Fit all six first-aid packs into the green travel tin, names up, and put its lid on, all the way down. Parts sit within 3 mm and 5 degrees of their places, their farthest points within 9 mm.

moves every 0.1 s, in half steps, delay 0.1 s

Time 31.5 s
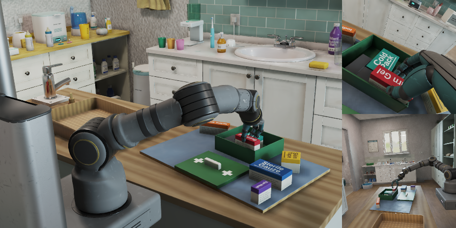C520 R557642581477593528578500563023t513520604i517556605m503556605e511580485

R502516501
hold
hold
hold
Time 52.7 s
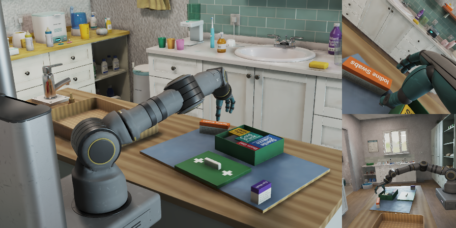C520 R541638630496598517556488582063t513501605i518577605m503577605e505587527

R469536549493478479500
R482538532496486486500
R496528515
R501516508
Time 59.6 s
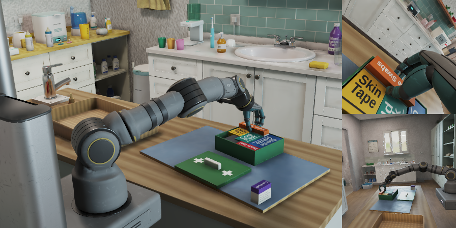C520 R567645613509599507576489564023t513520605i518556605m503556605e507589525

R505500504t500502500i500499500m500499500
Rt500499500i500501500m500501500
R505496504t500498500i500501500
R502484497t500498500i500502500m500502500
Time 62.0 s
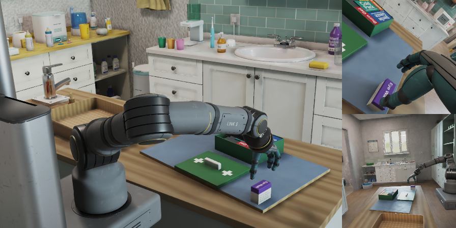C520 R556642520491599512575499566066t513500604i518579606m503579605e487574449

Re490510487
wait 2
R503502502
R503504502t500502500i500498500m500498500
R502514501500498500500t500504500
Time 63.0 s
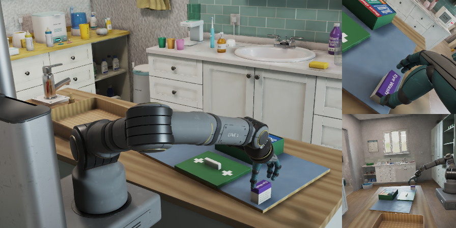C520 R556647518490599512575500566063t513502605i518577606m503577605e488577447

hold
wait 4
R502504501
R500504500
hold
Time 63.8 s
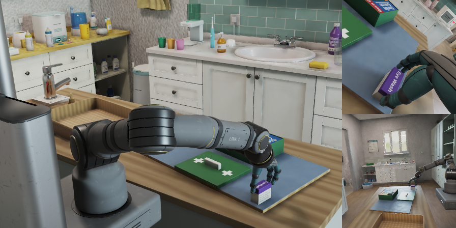C520 R556650518489599511574501567063t513501605i518577606m503577605e488578447

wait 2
Rt500503500i500498500m500497500
Rt500505500i500496500m500495500
Rm500495500
Rt500505500i500496500m500495500
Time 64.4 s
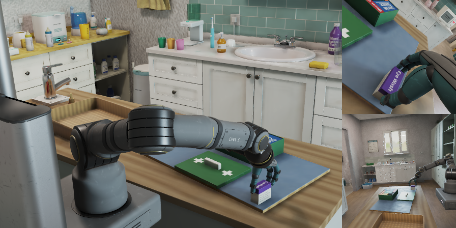C520 R556650518489599511574501567059t513503605i518576606m503575605e488578447

Rt500505500i500496500m500495500
Rt500499500i500496500m501500500
Rt500499500i500496500m500501500
Rt500504500i500499500m500499500
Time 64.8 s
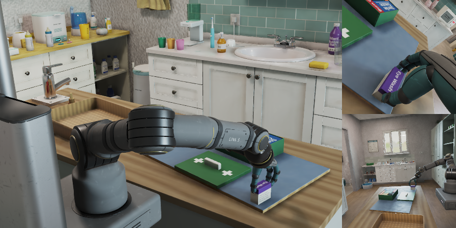C520 R556650518489599511574501567053t513506605i518572606m503571605e488578447

R502500504t500507500m500498500
R502486504
R502468504i500498500m500498500
R502438504
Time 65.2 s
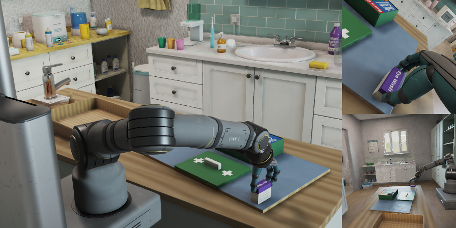C520 R556649518489599511574501567052t513507605i518572606m503572605e488578447

R500418513t500504500i500497500
R496416540m500497500
R490430574e497460526
R486456601500502500500e513460541
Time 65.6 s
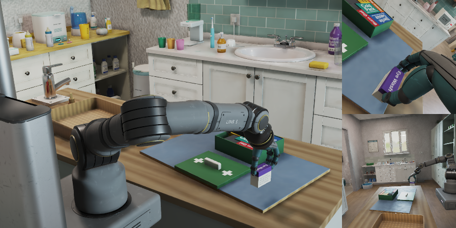C520 R555636521489599511574500567052t513507605i518572605m503572605e486573449

R485476613e519458553
R483492619e523460564
R483500622
R483504622
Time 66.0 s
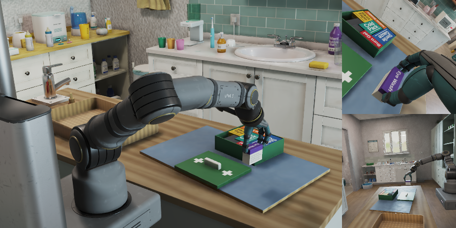C520 R552629540489599511575501566052t513507605i518572605m503572605e491565460

R484504620501502498500
R484504620
R482504620e518484580
R483504622500502500500
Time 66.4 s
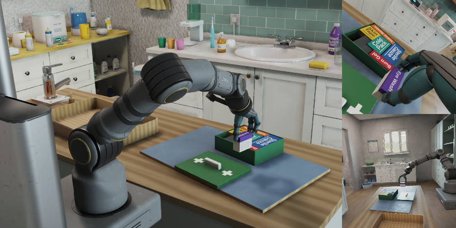C520 R549630562490599511576500565052t513507605i518572605m503572605e496560476

R483504622
R484504620
R483506619
R484510614
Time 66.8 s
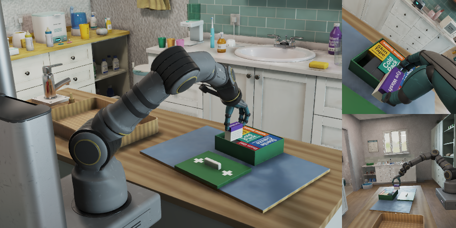C520 R545630584489599511576501565052t513507605i518572605m503572605e501562493

R485516603501502498500e508524570
R491524577e506520551
R494526549e502514530
R500520523e499502512
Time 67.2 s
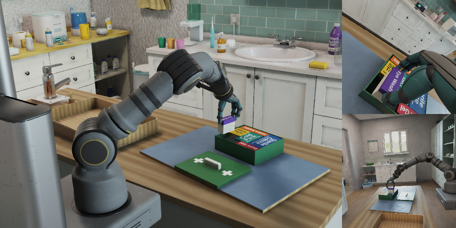C520 R542633602490599511577501564052t513507605i518572605m503572605e503567508

Re496494499
R503504502
hold
hold
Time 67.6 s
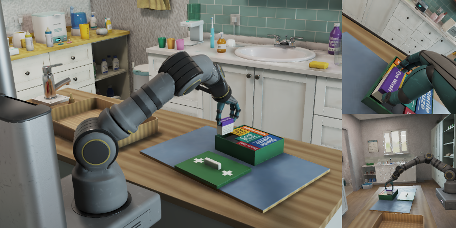C520 R541635605490599512577500564052t513507605i518572605m503571605e503569511

hold
R503504502498498499500
R502510504
R502514504
R502520504
R503524502
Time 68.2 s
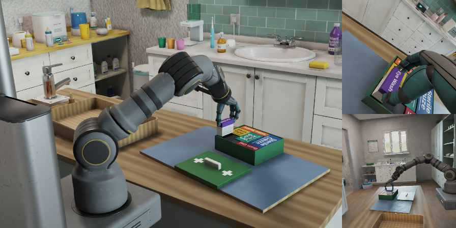C520 R541636605491599511576500565052t513507605i518572605m503571605e503569511

R503532502
R503534502
R502534504
R503530502
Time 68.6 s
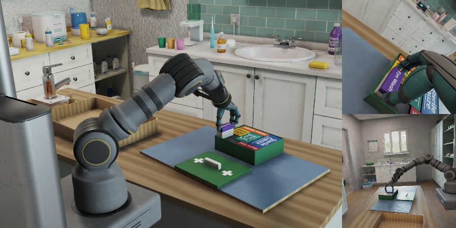C520 R541641605491599511576500565052t513507605i518572605m503571605e504570512

R502522501
R502514501
R503508502
hold
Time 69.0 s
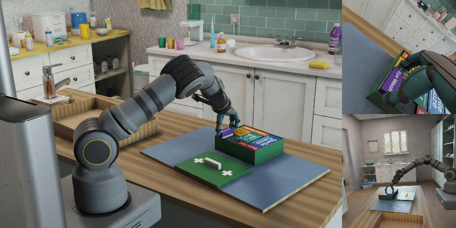C520 R541645605491599511576500565052t513507605i518572605m503571605e504571513

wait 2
Rt501504500i500498500m500498500
Rt500501500i500499500m500499500
R503500502t500499500i500501500m500501500
R503498502t500499500i500502500
R503490502t500498500i500503500m500503500
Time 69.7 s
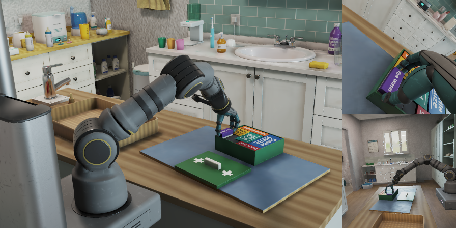C520 R541645605491599511576500565053t513506605i518572605m503572606e504571513

R502482501t500497500i500503500m500503500
R502478501t500496500i500503500m500504500
R502480504
R502488504
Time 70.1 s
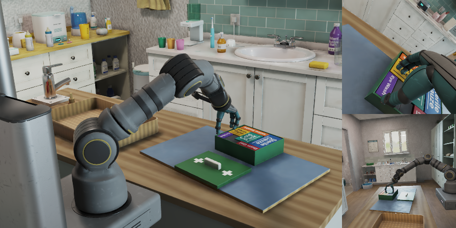C520 R541642605491599511576500565059t513503605i518575606m503575606e504570513

Ri500501500
hold
R503502502
hold
R506502502t500503500i500498500m500497500
R516502505t500505500i500496500m500495500
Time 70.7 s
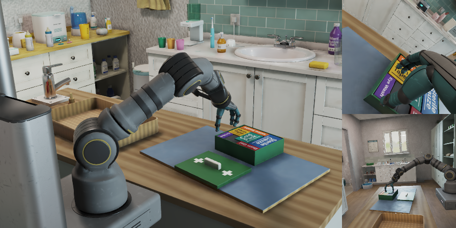C520 R541640605491599511576500565063t513502605i518577606m503577605e504570512

R529502508498500499500
R540502511498500496500t500505500i500496500m500495500
R544502515497500495500t500504500i500496500m500495500
R547504514497500495500t500504500i500496500m500495500
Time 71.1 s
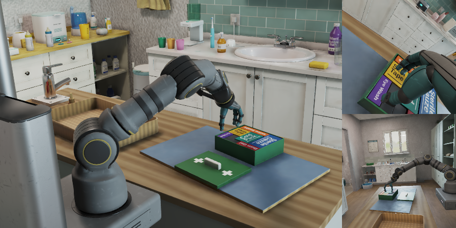C520 R545640606492599510576500565054t513506605i518573606m503572606e505572513

R547504514497500495500t500504500i500496500m500495500
R547504514495500493500t500504500i500495500m500495500
R547502514495500493500t500504500m500494500
R549502516495500493500t500504500i500495500m500494500
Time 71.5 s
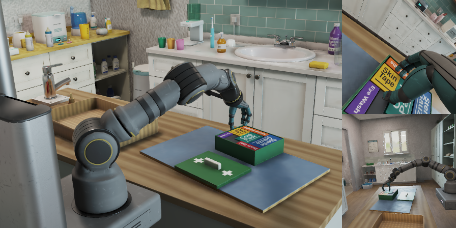C520 R553640608495600508576499565044t513511605i518568606m503566606e506577517

R550502514495500493500t500504500i500495500m500494500
R550504514495500493500t500504500i500494500m500494500
R547506514497500495500t499504500i500494500m500494500
R543516513497500495500t499504500i500494500m500494500
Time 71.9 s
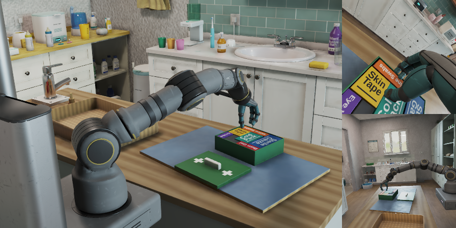C520 R562640610499600504576498565033t513515605i518562606m503559606e506584523

R536524513497500495500t500505500i500494500m500494500
R525530510t500505500i500494500m500494500
R515528507t500505500i500494500m500494500
R508524503t500505500i500494500
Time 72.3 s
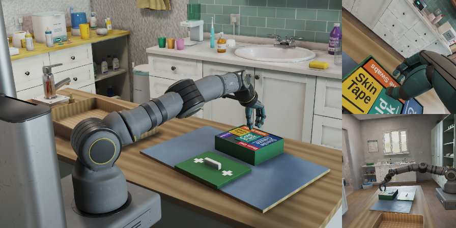C520 R568644611501600502576497565021t513520605i518555606m503552606e505591528

R503518505t500505500i500494500
Rt500505500
R503510510t500506500
R500510513t500506500
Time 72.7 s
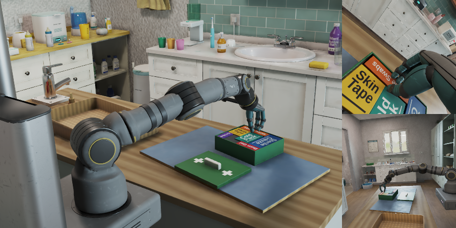C520 R568646611502600502576497565011t513525605i518548606m503548606e506592529

R499510514t501503499i500498499m500499499
R500508513t501504500i500500499m500500499
R503506510t502503500
R504500508t502503500i500501500m500501500
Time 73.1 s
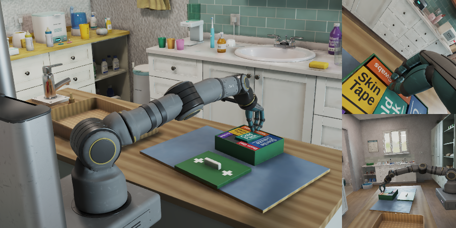C520 R567646612502600502576497565005t511529604i518546605m503547605e505592530

R502492507
R505480507t502502500
R505472504t501500500
R505478504t500499500
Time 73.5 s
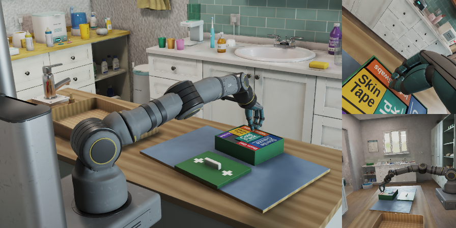C520 R567645613502600502576497565003t513532604i518547605m503548605e505591530

hold
hold
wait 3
R508502506
hold
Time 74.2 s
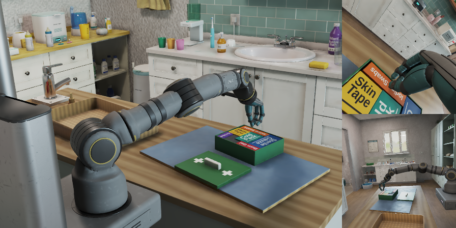C520 R567641613502600502576497565004t513531604i518547605m503548605e505590529

hold
hold
Rm500502500
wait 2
Rm500503501
hold
Rm501503501
Rm501503501
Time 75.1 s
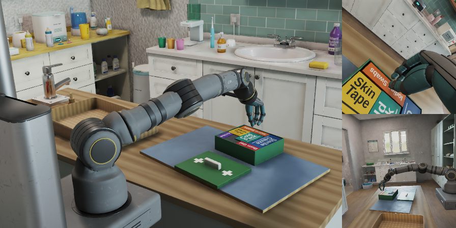C520 R567641613502600502576497565006t513531604i518547605m503551606e504591530

Rm500503501
Rm500503501
hold
Rm500502500
Rm500502500
Rm500502500
Rm500503500
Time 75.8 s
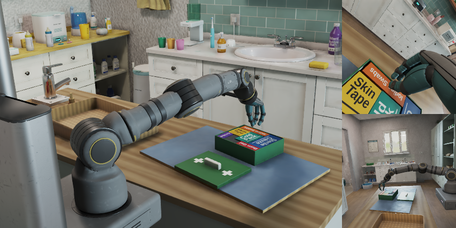C520 R567641613502600502576497565008t513531604i518547605m504556607e504591530

R502504504504502508500
R498504499509502517500m500503500e517498472
R497506495515502527500m500503501
R497508495518500532500m500503501
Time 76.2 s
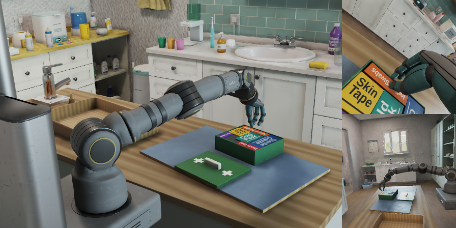C520 R566642612495600506577500564010t513531604i518547605m504559607e505591529

R498514496518500532500m500503500
R500518497516500528500m500502500
R501518498m500502500
R503516502505500507500m500503500
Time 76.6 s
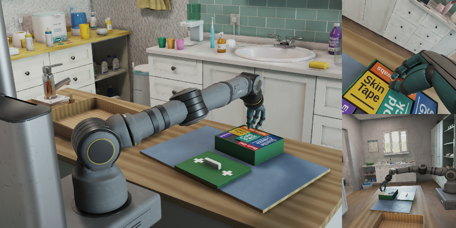C520 R564644611477596516576507564011t513531604i518547605m504562607e508595526

R502512507
Rm500503500
R501508508
R500506510499500502500
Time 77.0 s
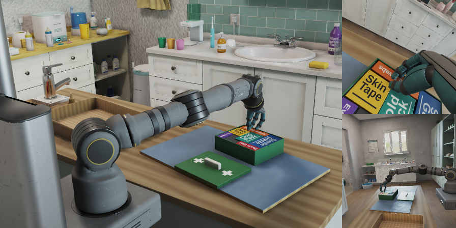C520 R564645611476595518576507564012t513531604i518547605m504564607e509596525

Rm499503500
R504504508
R505498507m499503500
R505492507
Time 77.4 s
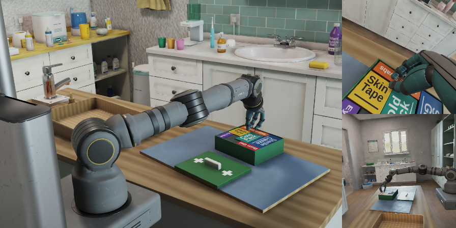C520 R563645612475595518576508564013t513531604i518547605m503565606e508596525

R505484507m500503500
R505478504m501503500
R505484504m501503500
Rm500503500
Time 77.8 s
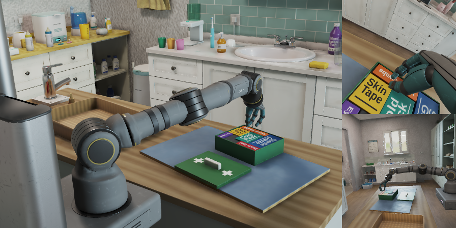C520 R563641612475595517576508564014t513531604i518547605m503569606e508595526

Rm500503500
Rm500503500
R506502505m500503500
R505500504t500491500i500510500m500486499
R498494496t500490500i500511500m500486499
R490486484
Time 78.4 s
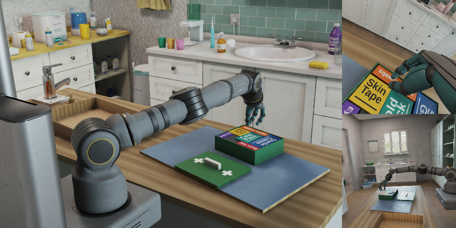C520 R563641612475595517576508564017t513530604i518549605m504571606e508594526

R471484462497500495500t500495500
R453486443492498491500
R437494425486498486500e489394397
R429500419479498481500e470392412
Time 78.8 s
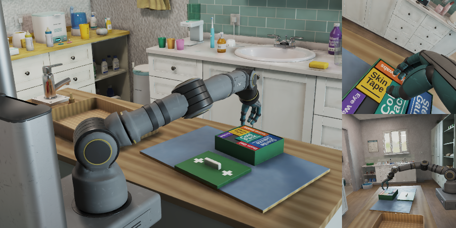C520 R559638605479596516576507564025t513521604i518558605m504559605e510584514

R424504415476496476500
R424504415474496475500
R423504414474496475500
R424504415473496473500
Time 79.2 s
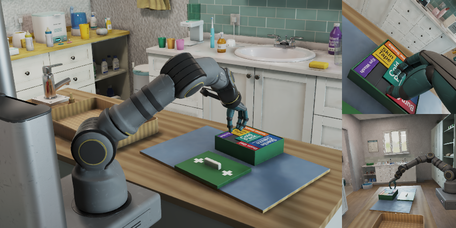C520 R546637589493600503576504565025t513521604i518558605m504559605e503565502

R424510415473498473500e398414484
R428518417473498476500
R441540433476498479500
R456558453481496482500
